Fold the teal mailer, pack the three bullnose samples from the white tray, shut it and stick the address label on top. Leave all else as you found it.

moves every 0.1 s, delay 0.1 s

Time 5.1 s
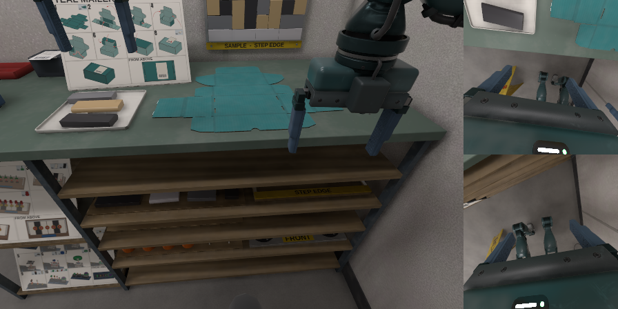C539 R539553316500600499600500494110e605510283 L441526355500600499600500494110e414490288

hold
R500498500 L500498500
R500494500e500494500 L500494500e500494500
R500489500e500488500 L500489500e500488500
R500484500e500483500 L500484500e499483500
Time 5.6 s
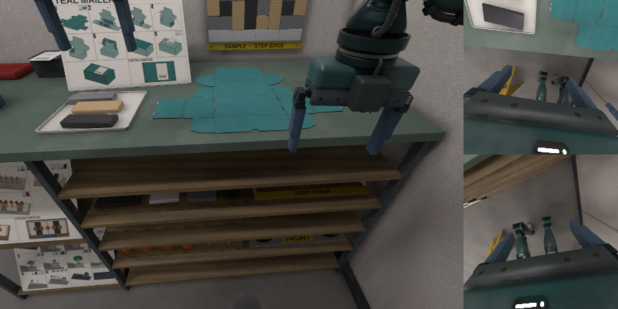C539 R539552316500600499600500494110e605510282 L441526355500600499600500494110e414490287

R500479500e500480500 L500479500e500480500
R500474500e499477500 L500474500e502478500
R500474500e499477500 L500474500e502478500
R500477500e500478500 L500477500e501479500
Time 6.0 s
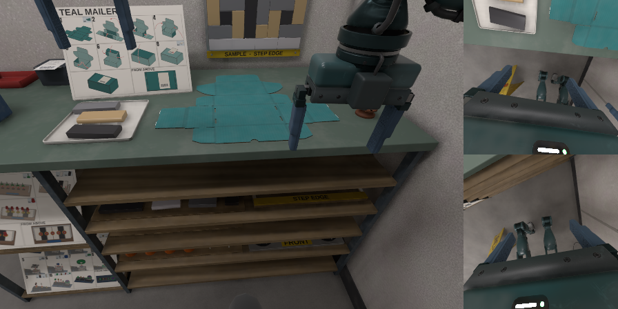C539 R539551316500600499600500494110e605510282 L441525355500600499600500494110e414491288

R500480500e500480500 L500480500e500479500
R500480500e500479500 L500479500e500479500
R500479500e500479500 L500478500e500479500
R500480500e500480500 L500480500e500480500
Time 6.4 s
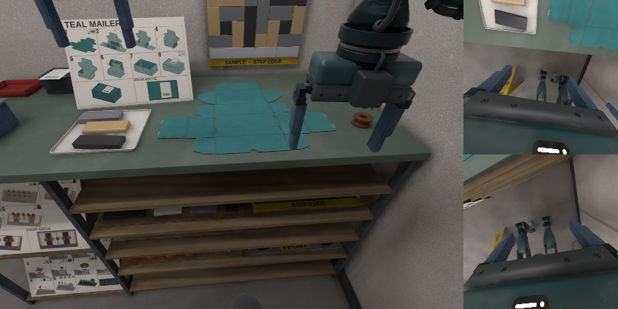C539 R539551316500600499600500494110e605510282 L441524355500600499600500494110e415490288

R500481500e500480500 L500482500e499480500
R500481500e500480500 L500481500e499480500
R500479500e500479500 L500479500e500479500
R500478500e500479500 L500478500e501479500
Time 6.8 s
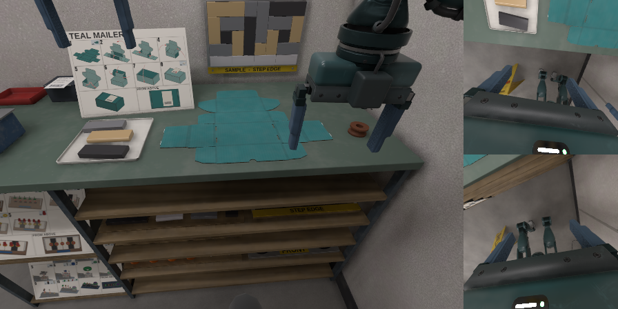C539 R539551316500600499600500494110e605510282 L441525355500600499600500494110e414491288

R500479500e500480500 L500479500e500479500
R500480500e500480500 L500480500e500479500
R500479500e500479500 L500479500e500479500
R500481500e500480500 L500481500e500480500
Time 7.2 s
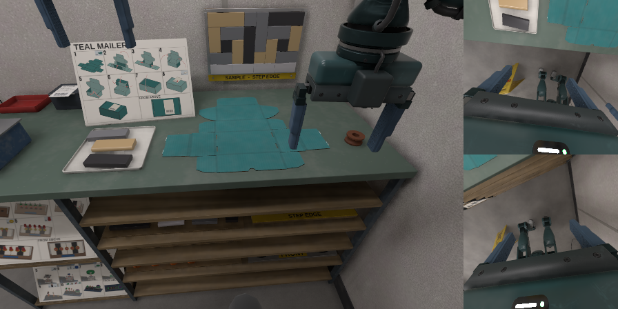C539 R539551316500600499600500494110e605510283 L441525355500600499600500494110e415490288

R500481500e500480500 L500481500e500480500
R500481500e500480500 L500481500e499480500
R500484500e501481500 L500484500e498481500
R500490500e501486500 L500490500e497485500
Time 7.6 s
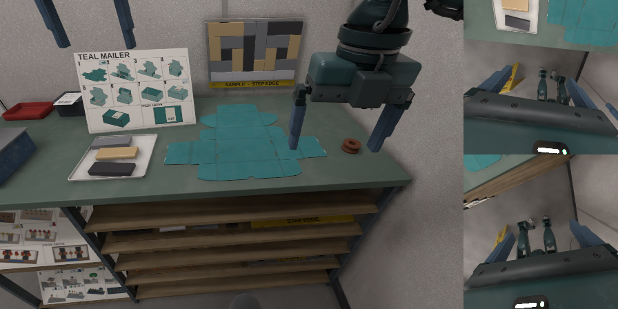C539 R539551316500600499600500494110e605510282 L441525355500600499600500494110e415490288

R500496500 L500496500e498493500
hold
hold
hold
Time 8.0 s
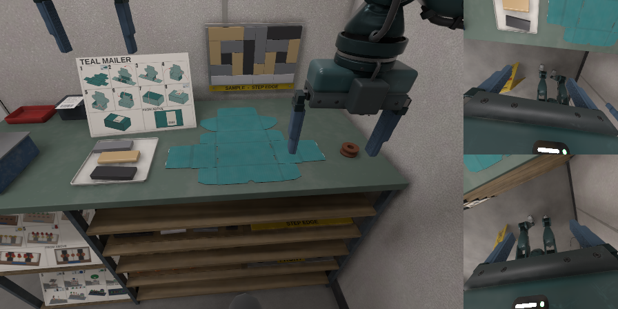C539 R539553316500600499600500494110e605510283 L441527355500600499600500494110e414490287

hold
hold
B506500502
B517501506
B531502510
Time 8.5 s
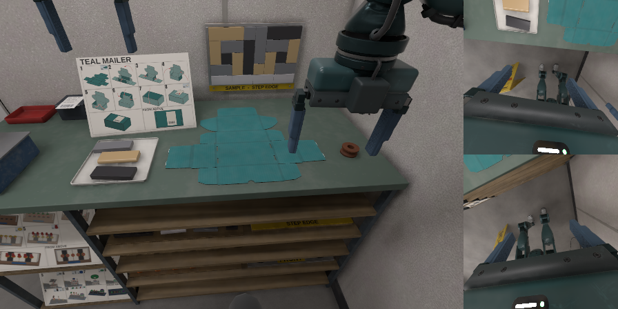C539 R539553316500600499600500494110e605510283 L441526355500600499600500494110e414490288

B543502514
B552503517
B559503520
B563504521
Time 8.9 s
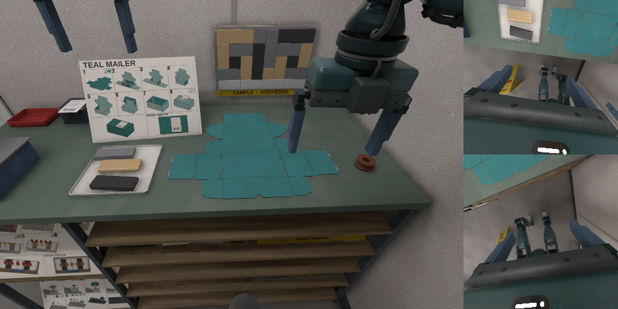C539 R539553316500600499600500494110e605509283 L441526355500600499600500494110e414490288

B563504521
B561504520
B556503519
B549502517
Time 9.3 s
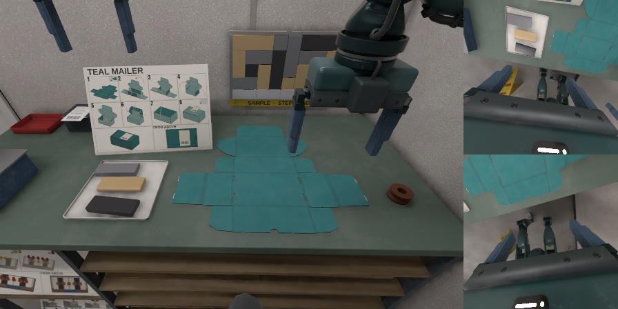C540 R539553316500600499600500494110e605509282 L441527355500600499600500494110e414490287

B538502513
B526501509
B513501505
hold
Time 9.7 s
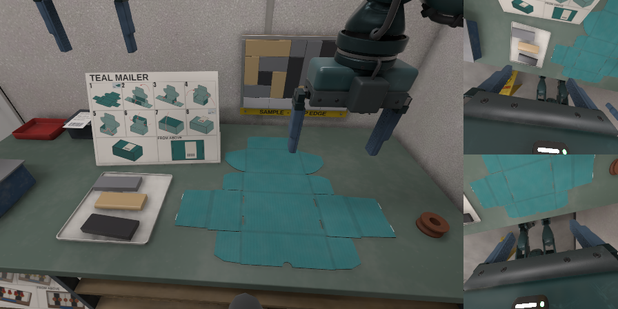C540 R539553316500600499600500494110e605509282 L441527355500600499600500494110e414490287

hold
hold
hold
hold
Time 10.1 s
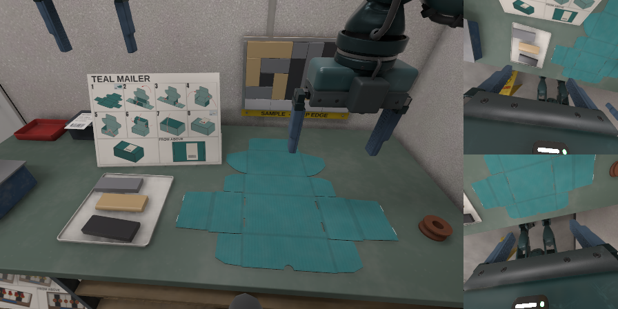C539 R539553316500600499600500494110e605510283 L441526355500600499600500494110e414490288

hold
hold
R495520484488513508460 L508507499500500500460
R490538468476526517460 L516515498500500500460
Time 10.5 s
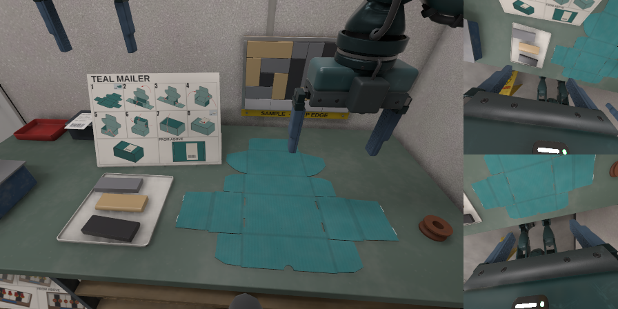C539 R538553315498600498600502492109e605510283 L442527355500600499600500494110e414490288

R487538463471532519460 L520518498500500500460
R484528463470533517460e523529487 L520518498500500500460
R480518466469533515460e520525486 L518518497500500500460
R479510472468533513460e518523486 L518518497e499507506
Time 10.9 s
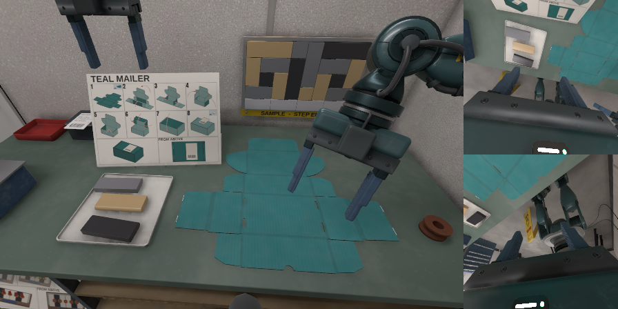C539 R532568300464587466582512444073e614522279 L450534354500600499600500494076e414491289

R479503479467533511460e515520486 L519517498
R479498485467533510460e514519485 L519517498
R480493491466532509460e513517485 L519517497
R482490497465532509460e512514484 L519518497
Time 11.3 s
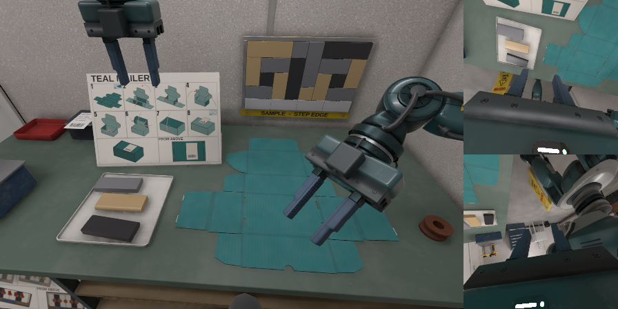C539 R523568292432559456545486412037e621531273 L458542352500600499600500494050e415493291

R485489506465531508467 L518518498
R487488512464530507500 L519517498
R490489518464529507500 L519517497
R493490524463530507500 L519518497
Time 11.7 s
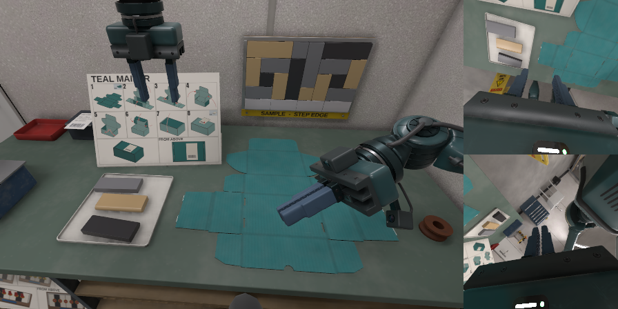C539 R517564295409529469509442419001e625537267 L466549351500600499600500494050e418494293

R497492529463529506500 L518518498
R501495532464528506500e506503489 L518518498
R506500536463528507500e506502489 L519517498
R510503538463529507500 L519517497
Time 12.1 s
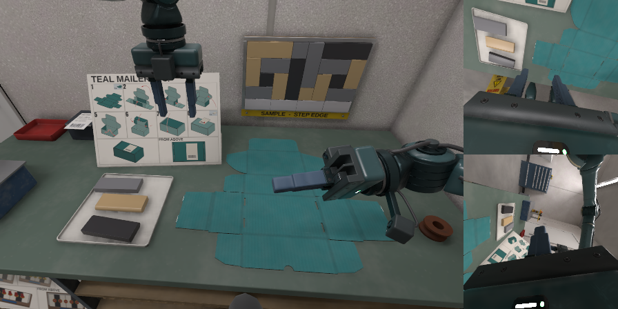C539 R516561308401511500489408463000e628540262 L474557350500600499600500494050e421496296

R514508539463528507500 L519518497
R517512539463528507500 L519518498
R521516538463528507500 L518517498e513503505
R525520537463529507500 L519517497
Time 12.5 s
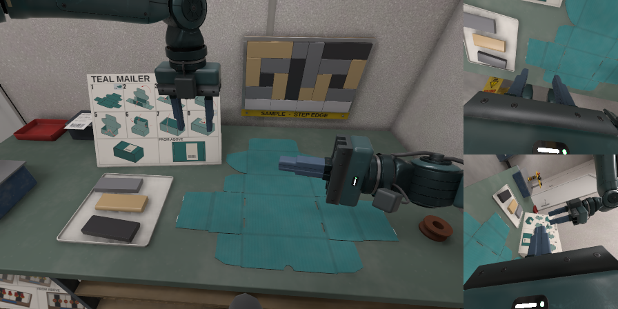C539 R523565325407511535496402521000e629541258 L482565349500600499600500494050e426499299

R528524533464529508500 L519517497
R531528529464529508500 L519518498
R534531525463530507500 L519518498
R535533520464531506500 L519518497
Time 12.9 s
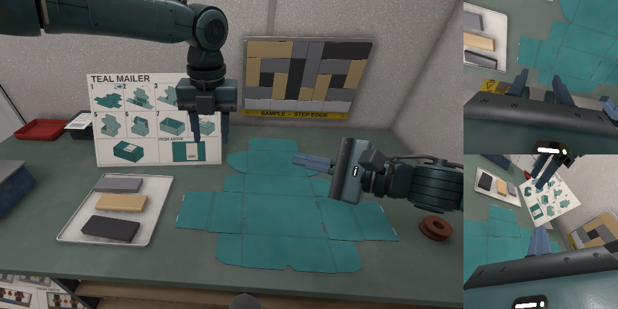C539 R535576338427529561526428565000e630541256 L490572348500600499600500494050e432501302

R535534512465531506500 L518517497
R536534506465531506500 L518517498e515505504
R537533499465532505500 L519518498
R536532493465532503500 L519518497
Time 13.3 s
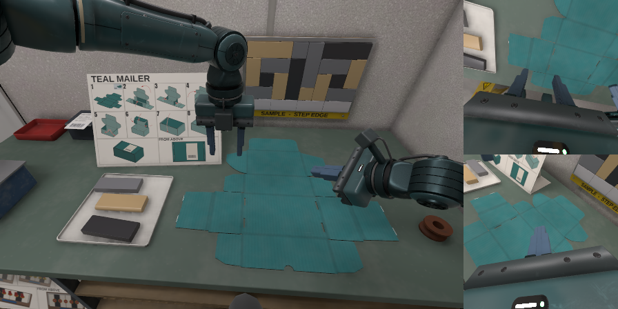C539 R551591342453558566564470571000e630539257 L498580347500600499600500494050e438504305

R534528485466532502500 L519518497
R531522478466532500500 L519517498
R529515471466532498500 L518517497
R527507465465531496500 L518517498
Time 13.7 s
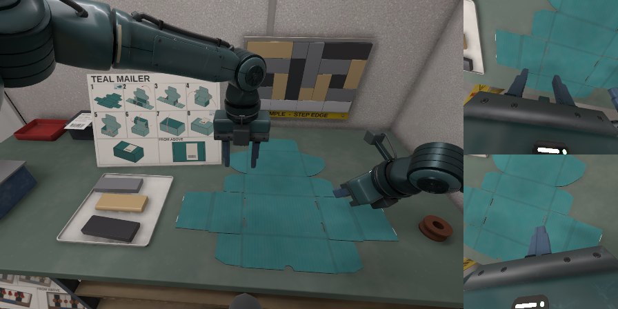C539 R565602334479587545592502539000e629537259 L506588345500600499600500494050e446508307

R524496458465531493500 L519518498
R520488458467528492500 L518516498e517509501
R512489472479517494500 L511510498
hold
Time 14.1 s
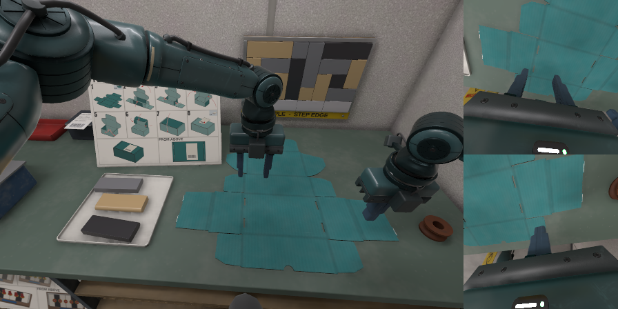C539 R574600317499600503600501496000e627533262 L514594344500600499600500494050e453513308

R500499499498501499500
hold
R500500501
R501503500 L502503499501500500530
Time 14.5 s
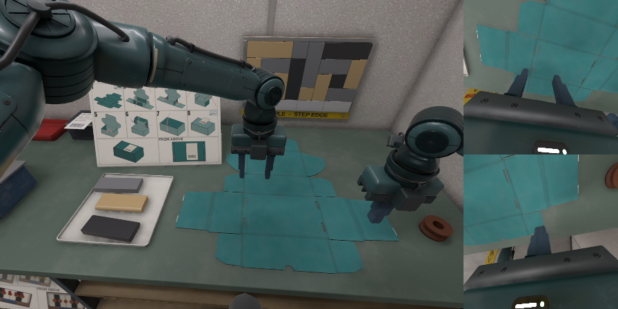C539 R575599316500600500600500494000e627532263 L514595344500600499600500494050e454513308

R504516495e504502494 L509517496
R509530490e506507490 L516532492500501500500
R511537489e506511490 L518542492
R509537489e504512493 L515544494e512534506
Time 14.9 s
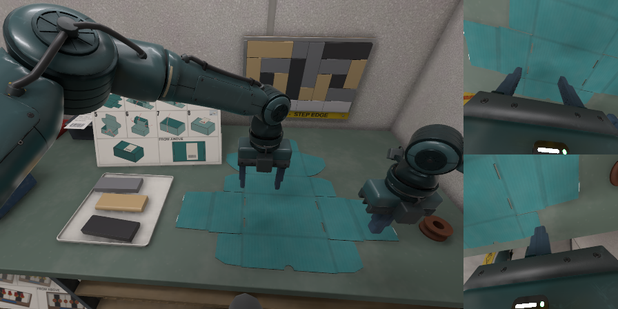C539 R577608313500600500600500494000e628534262 L518604342500600500600500493078e457517309

R505538492e501511498 L509545497e507540507
R502538496e499511504 L504544499e502537504
R501533498e497509507 L501537499
R500525499 L500526500
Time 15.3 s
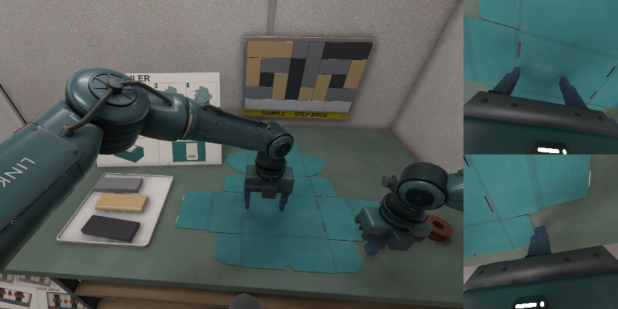C539 R579624310500600499600500494000e628539261 L522623341500600500600500494080e462532311

R500513500 L500513501e498512500
L500506500
hold
hold
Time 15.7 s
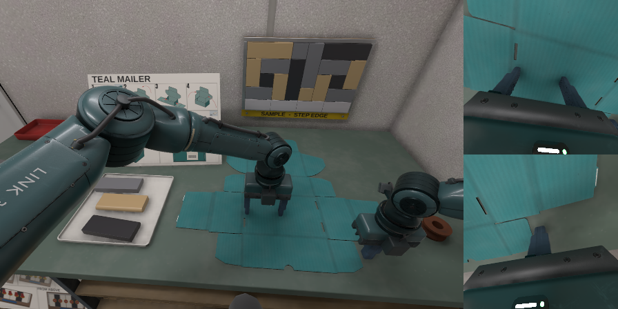C539 R580627311501600500600499494000e628540263 L522627341500600500600500493080e462538312

R493505499
R487502499
R486499499
R493495501
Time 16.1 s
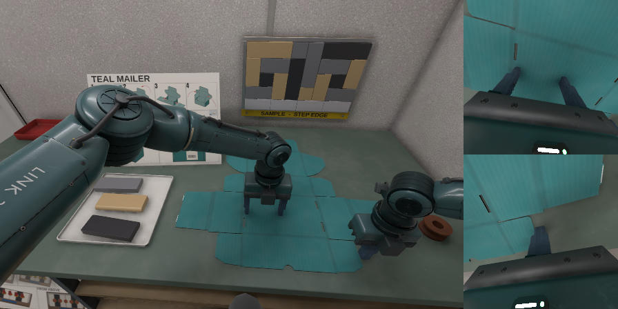C539 R577627310501600500600499494000e627540265 L522626341500600500600500493080e462538312

R495491501
R495488502
R494487502
R493486502
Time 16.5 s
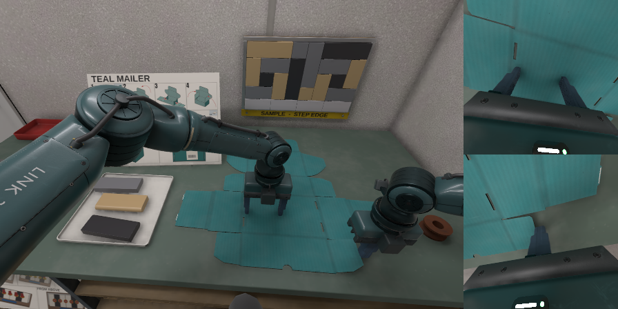C539 R576623310501600499600499493000e627539265 L522626341500600500600500493079e462538312

R490484502
R487484503
R483485503
R480487503501500502500
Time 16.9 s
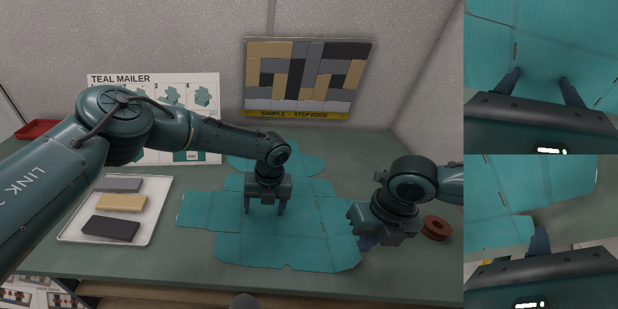C539 R573617310501600499600499493000e626538265 L522626341500600500600500493079e462538312

R475493503501500508500
R473500503501500513500
R474505503501500515500
R474507503501500516500
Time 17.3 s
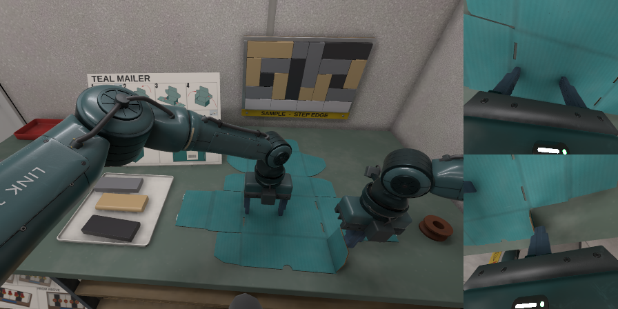C539 R563614311490599501599510493000e625537267 L522626341500600500600500493079e462538311

R475511502501500517500
R478515502501499517500e502508497
R483518502501499515500e501509498
R488519502501500512500
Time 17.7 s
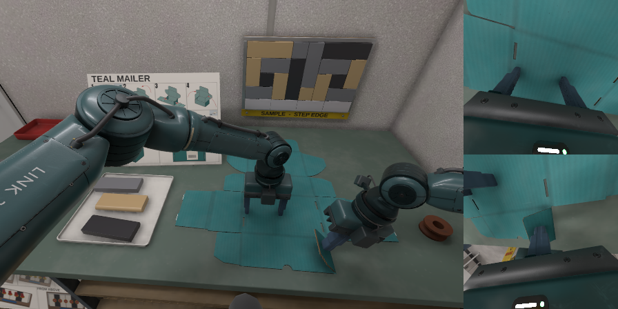C539 R553620312466594502594534494000e626541266 L522626341500600500600500493079e462538311

R493517501501500507500
R497512500
R499508500
R499504500
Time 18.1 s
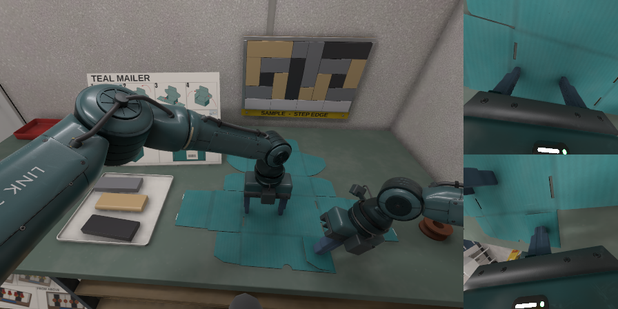C539 R550624312458591504590542495000e626545266 L522626341500600500600500493079e462537312

R499486500499500497500
R500465502498500493500
R506454511499500491500
R513461520499500491500
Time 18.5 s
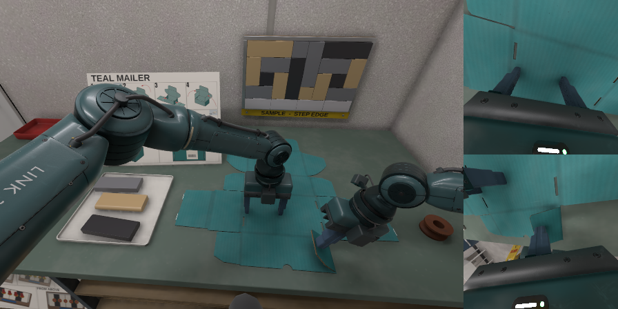C539 R550615313464593502593536494000e626542266 L522626341500600500600500493079e462537312

R522480533499500492500e493486512
R528498541499500492500e489493518
R530507544500500491500e486497521
R530510544500500491500e485500521
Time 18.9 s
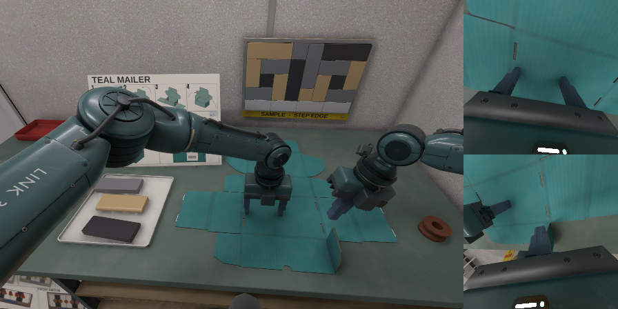C539 R560609327475597501597525494000e623538271 L522628341500600500600500493079e462539311

R531510544500500491500e484502521
R531509545500501492500e481501523
R530510544500500491500e478504525
R529513543500500491500e475508526
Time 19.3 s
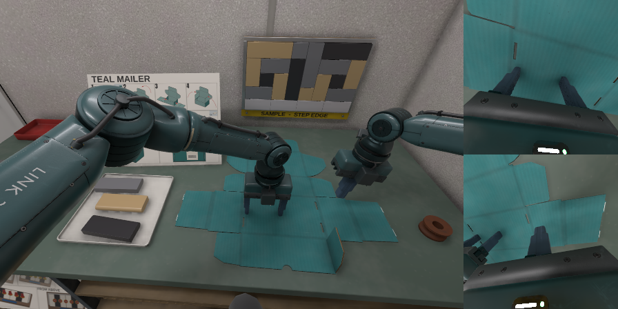C539 R573612346487599501599513493000e616537281 L522627341500600500600500493079e462538311

R524524536500500491500e473512525
R517533526500500492500
R509533515500500494500
R503525506
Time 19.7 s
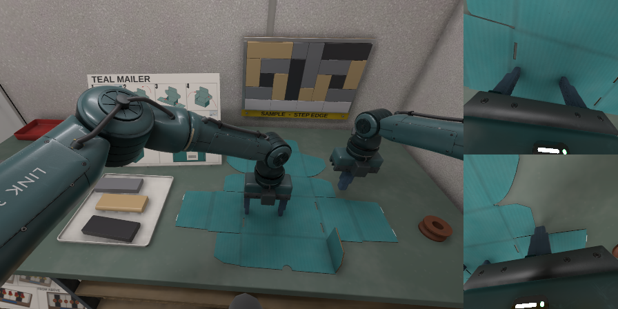C539 R582623359499600500600501494000e605542291 L522627341500600500600500493079e462538311

R501514501
hold
R500501501
hold
hold
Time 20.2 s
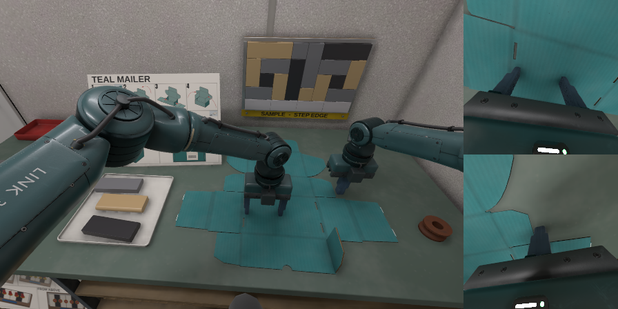C539 R582627359500600500600500493000e603546292 L522627341500600500600500493079e462538311

hold
R500502501
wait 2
R493502502
R486501502
R487499502
R491495501
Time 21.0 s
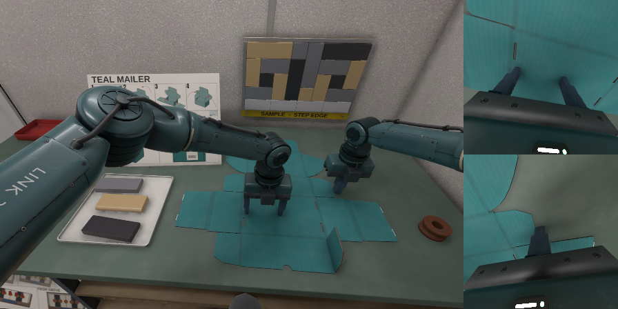C539 R580627360501600500600499493000e601546293 L522627341500600500600500494080e462538311

R492492500
R492490500
R491490500
R490489500
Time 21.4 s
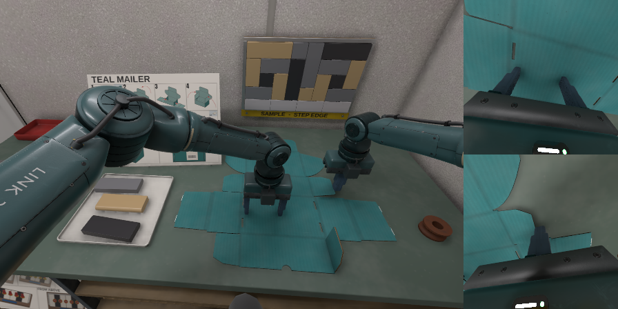C539 R579624360502600500600498493000e601545293 L522627341500600500600500494080e462538311

R487488500
R485487500
R482488500e496491504
R479490500499499503500
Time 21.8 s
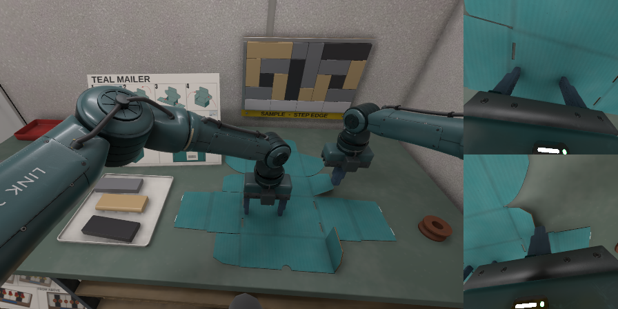C539 R576618361502600501600499493000e601542293 L522627341500600500600500494080e462538312

R475494501500499508500
R472500501500499513500
R472508501500499515500
R474508502501500517500
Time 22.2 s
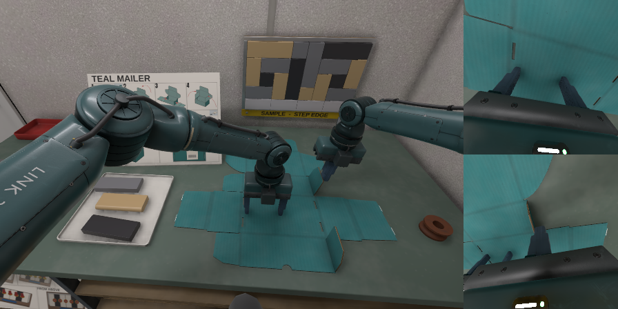C539 R566614361490599501599511493000e601540294 L522626341500600500600500494080e462538311

R476512502501500517500
R479516502500500516500
R483519502500500515500
R487520501501500513500
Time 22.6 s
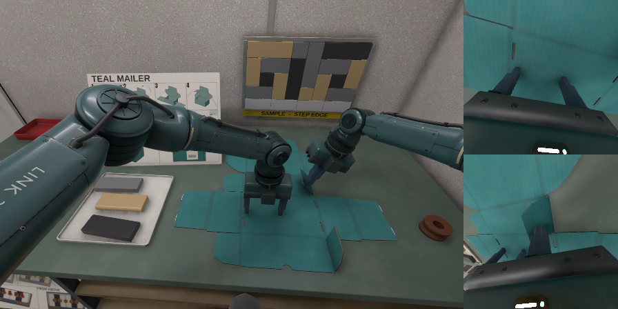C539 R556619361466594502594534493000e601547293 L522626341500600500600500494080e462538312

R493517501501500507500
R496514501e496505501
R498509500
R499505501500499500500 L500503499500501500460
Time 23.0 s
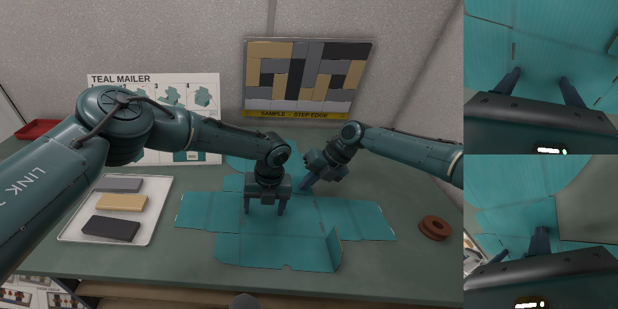C539 R553625362458590503590543494000e601554293 L522627341500600500600500494080e462538312

R499489502502493499500 L495486496499501500460
R497470503506485498540 L487467493499500500460
R493455501512474498540 L473462487500500500460
R488455493516465498540 L462473478500500500460e459464499
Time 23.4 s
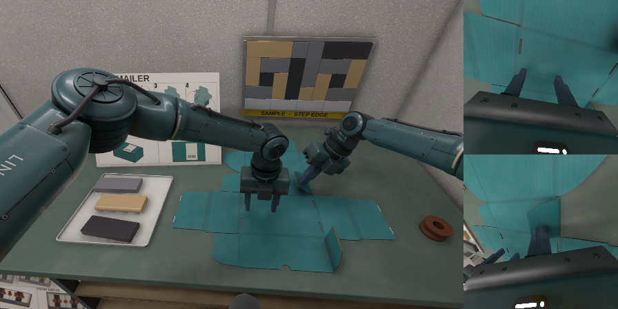C540 R552617362458591502590541511003e601551292 L518618339500600500600500493052e457533312

R480470481517461497540e509484496 L456489474500500500460
R473484471517460497540e511488493 L454498472500500500462
R469495464517460497540 L455504470
R468503463517459497540 L456510469
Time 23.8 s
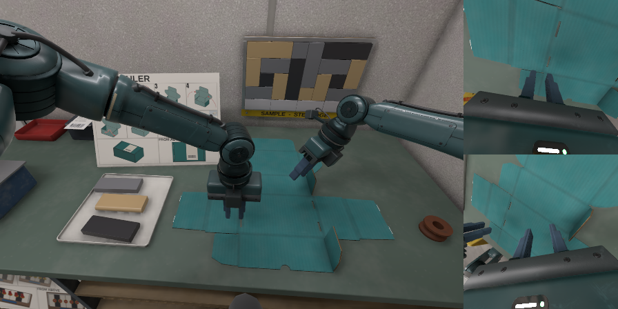C539 R543605353460592502569528567039e605544290 L499614328501600501600499493016e439520311

R469514468517459498540 L464521474e468513498
R472526476516462498500 L475531481e473533502
R477536486513470498500 L487532490e485531503
R483540495508480499500 L495525497e499520503
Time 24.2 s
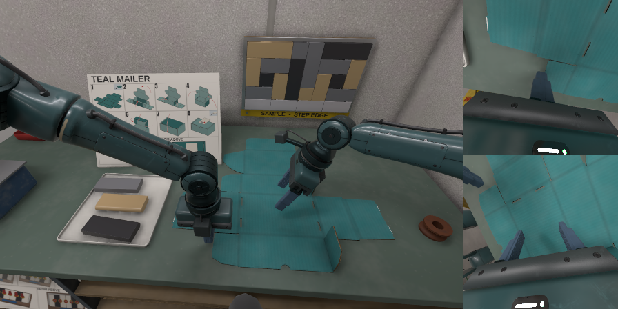C539 R531613341462593502520505598075e606547289 L486623317501600500600499493000e425524310

R490535499504490500500 L500514500
R495526500
R498515501
R500505501
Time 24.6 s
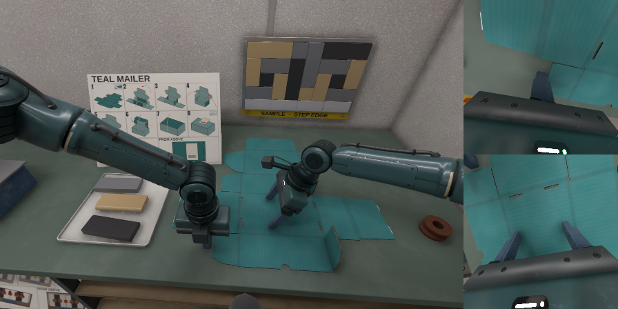C539 R526625340462593502506500600084e602554292 L485627318500600500600500493000e424529311

hold
hold
R500505501 L505503499
R500506501 L509502499500499500500
L509498499
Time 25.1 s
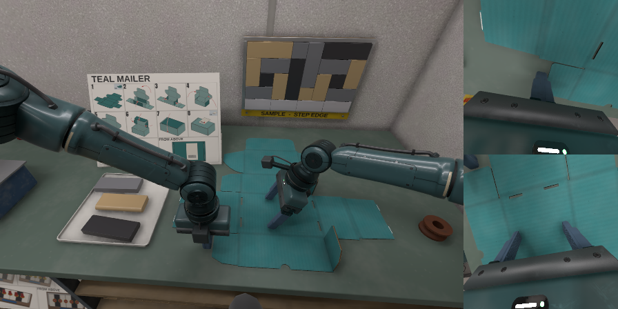C539 R526625340462593502506501600084e602554292 L486627318500600500600500493000e425529311

L505495501
L505491501
L506489501
L507487501
